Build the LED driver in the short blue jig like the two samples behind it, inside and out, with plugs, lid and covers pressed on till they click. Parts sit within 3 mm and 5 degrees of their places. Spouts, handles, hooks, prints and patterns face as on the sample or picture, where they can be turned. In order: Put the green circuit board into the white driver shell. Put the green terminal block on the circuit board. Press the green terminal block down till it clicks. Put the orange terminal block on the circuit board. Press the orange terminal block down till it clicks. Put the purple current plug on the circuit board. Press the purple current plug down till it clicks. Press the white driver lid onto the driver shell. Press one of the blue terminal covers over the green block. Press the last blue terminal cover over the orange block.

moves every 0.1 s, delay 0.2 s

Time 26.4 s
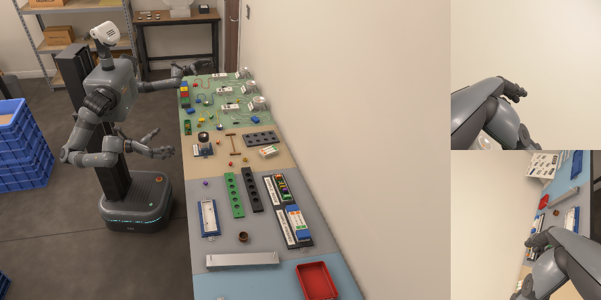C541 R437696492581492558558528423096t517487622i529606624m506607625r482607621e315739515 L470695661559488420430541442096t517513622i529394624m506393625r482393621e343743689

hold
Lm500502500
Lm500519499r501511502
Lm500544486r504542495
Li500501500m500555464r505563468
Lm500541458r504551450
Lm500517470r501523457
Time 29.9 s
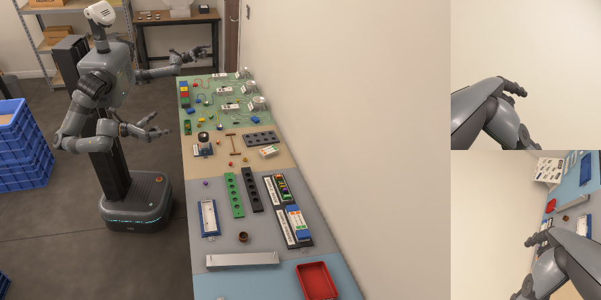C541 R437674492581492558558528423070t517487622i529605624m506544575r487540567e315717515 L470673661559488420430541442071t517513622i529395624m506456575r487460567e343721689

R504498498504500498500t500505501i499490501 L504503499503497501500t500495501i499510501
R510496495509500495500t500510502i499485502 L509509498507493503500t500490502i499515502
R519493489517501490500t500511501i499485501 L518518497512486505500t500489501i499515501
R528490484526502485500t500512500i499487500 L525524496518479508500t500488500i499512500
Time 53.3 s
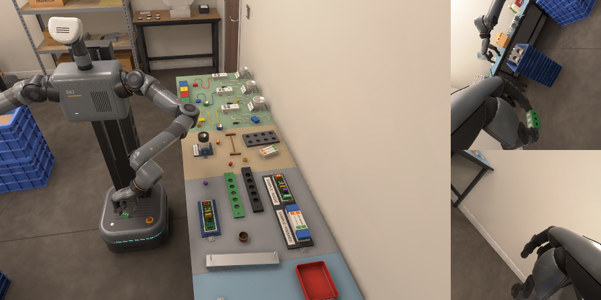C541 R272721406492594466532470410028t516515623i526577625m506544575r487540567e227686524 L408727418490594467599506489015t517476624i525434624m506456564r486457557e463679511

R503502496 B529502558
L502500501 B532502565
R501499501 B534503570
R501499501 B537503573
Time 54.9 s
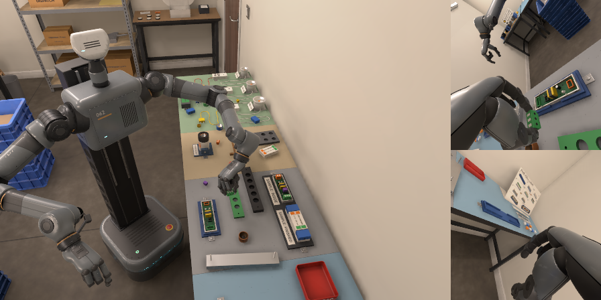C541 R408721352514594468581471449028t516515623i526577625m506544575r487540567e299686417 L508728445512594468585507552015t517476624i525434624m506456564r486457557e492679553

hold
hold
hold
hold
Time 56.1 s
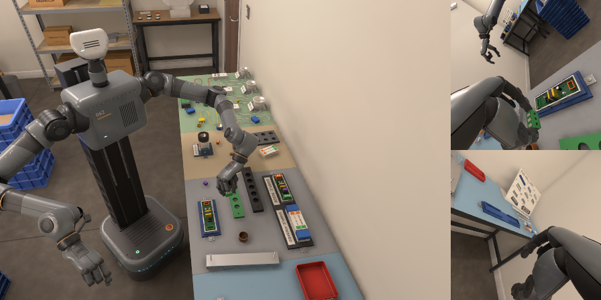C541 R407721352514594468581471449028t516515623i526577625m506544575r487540567e299686417 L505729443512594468586507550015t517476624i525434624m506456564r486457557e491680550

L473516467500507500500
L472519465500508500500
L473523467500509500500e491508462
L480525475500507500500
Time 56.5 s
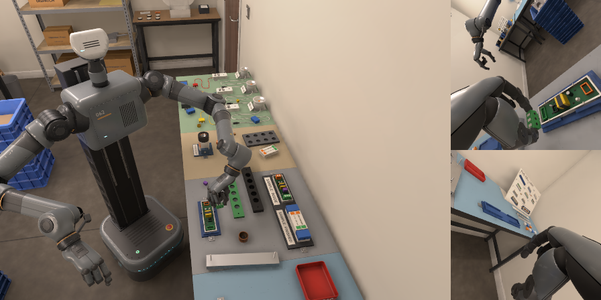C541 R407721352514594468581471449028t516515623i526577625m506544575r487540567e299686417 L495734431509594467590507542015t517476624i525434624m506456564r486457557e490683541

L488524485499504501500
L494519494
L499512499500500500500
L500506501
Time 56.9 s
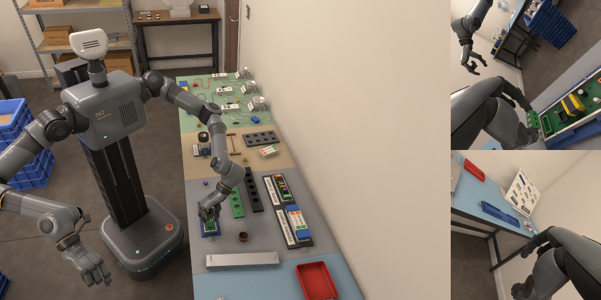C541 R407721352514594468581471449028t516515623i526577625m506544575r487540567e299686417 L487745421504594466594508534015t517476624i525434624m506456564r486457557e485688526

hold
hold
hold
L501500499500499500500
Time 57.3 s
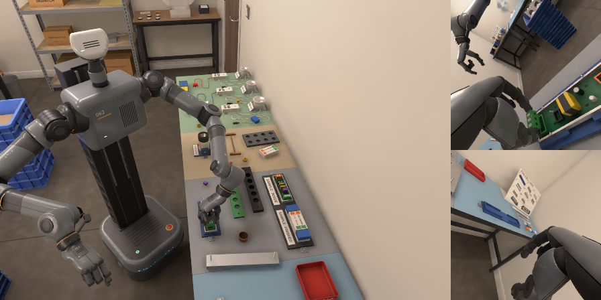C541 R407721352514594468581471449028t516515623i526577625m506544575r487540567e299686417 L487747421505594466594507534015t517476624i525434624m506456564r486457557e485689526

L501501498500498500500
L501502498500498500500
L500503499
L500504500501499500500
L500504500
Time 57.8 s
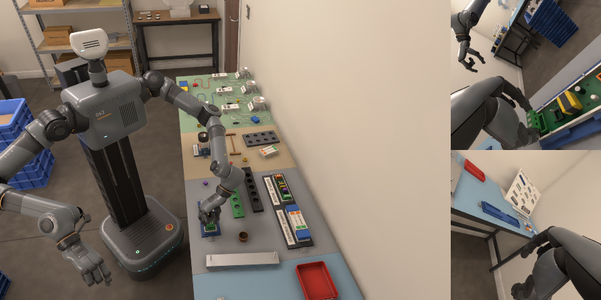C541 R407721352514594468581471449028t516515623i526577625m506544575r487540567e299686417 L488748421506594467593507536015t517476624i525434624m506456564r486457557e485689526

L500504500500500500500
L500504500t501487497i499512497
L500504500
L500504500
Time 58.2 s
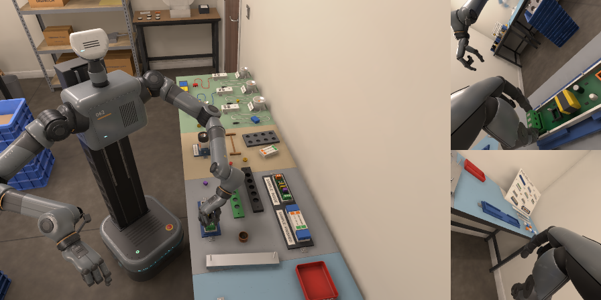C541 R407721352514594468581471449028t516515623i526577625m506544575r487540567e299686417 L487750421506594467593507537015t517476624i525434624m506456564r486457557e484690525

L500504500
hold
hold
Lt502491498i499510497
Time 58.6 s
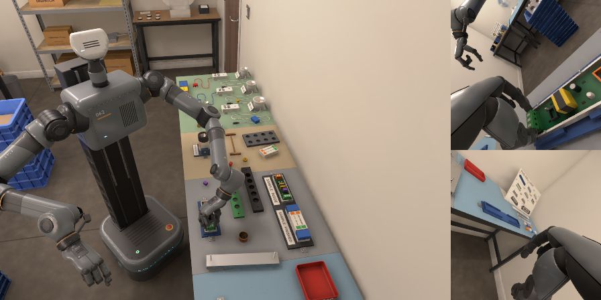C541 R407721352514594468581471449028t516515623i526577625m506544575r487540567e299686417 L487751420506594467593507536015t516476623i525434625m506456564r486457557e484690525

L500501500t501497499i500503499
Lt500501500i500499500
L500500500t500501500
L500498500t500501500i500498500
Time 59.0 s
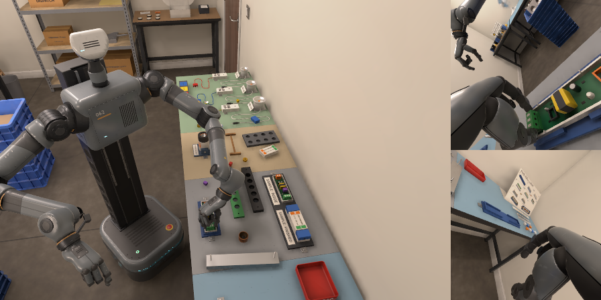C541 R407721352514594468581471449028t516515623i526577625m506544575r487540567e299686417 L487751420506594467593507537015t516477623i525434625m506456564r486457557e484690525

L500497500t500502500i500498500
L500495500t501505500i501493500m500500502r500501501
L501493500t501506500i501493500m500500506r500501505
L505492501t501504500m500501507r500501505
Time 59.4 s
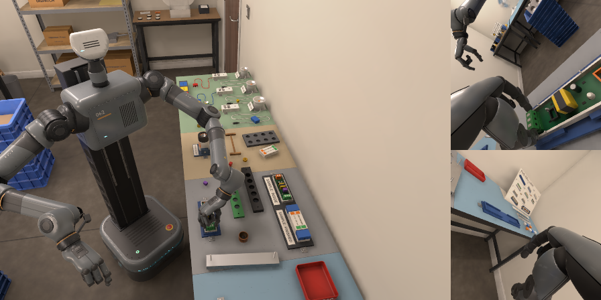C541 R407721352514594468581471449028t516515623i526577625m506544575r487540567e299686417 L487751420506594467593507537018t516478623i525431625m506456564r486457557e484690525

L509492503499499501500m500501507r500501505
L514495504499499502500m500500505r500501505
L517499504499499502500m500500504r500501504
L513502502499499501500r500501503
